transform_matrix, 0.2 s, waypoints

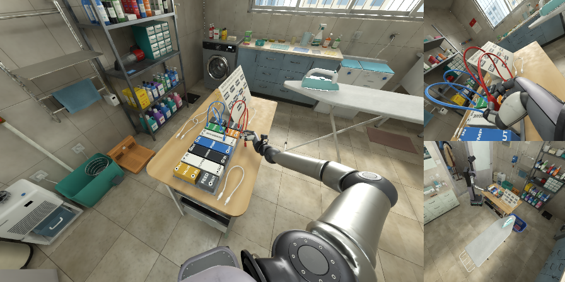R 577 -326 945, 68 73 -11, 71 -68 -20, 2, tips 15 28 91, 15 48 91, 5 38 52, -9 36 47. Base. Head -18 48. Camera 126 -27 1464, 64 -21 -74, -31 -95 0
matrix: 0.214 0.706 0.675 0.577 -0.058 -0.681 0.730 -0.326 0.975 -0.195 -0.105 0.945; gripper: 0.002; thumb: 0.015 0.028 0.091; index: 0.015 0.048 0.091; middle: 0.005 0.038 0.052; ring: -0.009 0.036 0.047
base: 0.000 0.000 0.000
head: -0.314 0.836

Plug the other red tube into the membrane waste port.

matrix: 0.131 0.724 0.677 0.603 0.020 -0.685 0.728 -0.314 0.991 -0.082 -0.104 0.909; gripper: 0.000; thumb: 0.015 0.045 0.082; index: 0.019 0.032 0.079; middle: 0.005 0.038 0.053; ring: -0.009 0.035 0.048
base: -0.001 0.000 -0.001
head: -0.316 0.836
